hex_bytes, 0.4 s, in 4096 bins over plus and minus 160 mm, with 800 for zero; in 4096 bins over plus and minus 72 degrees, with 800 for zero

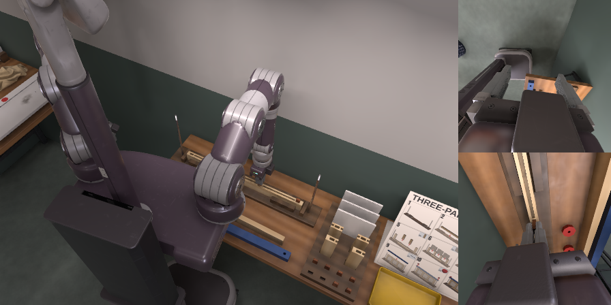R 101 1185 808, 0 100 1, -49 1 -87, 7. L -493 1073 891, 0 100 -1, 49 1 87, 94. Base. Camera 1276, -1 78 62, 100 2 0

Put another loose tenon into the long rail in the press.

7FE80387E800800800FFD800800800800800800000800800800
